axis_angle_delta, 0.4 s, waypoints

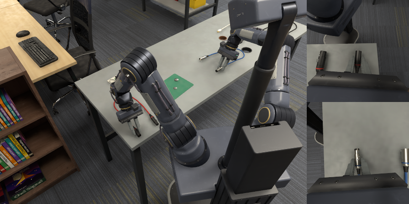R 582 -170 15, -20 35 -91, 86 51 0, 18. L 192 376 15, -43 -20 -88, -42 91 0, 19. Base. Camera -498 349 912, 69 -6 -72, -13 -99 -4

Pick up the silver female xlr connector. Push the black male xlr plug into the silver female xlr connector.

right position: -0.1 0.2 0.6; rotation: 0.49 -0.01 0.87 0.1; gripper: 0.0
left position: 0.1 -0.1 1.0; rotation: 0.79 0.06 0.61 0.8; gripper: 0.0
base: 0.0 0.0 0.0
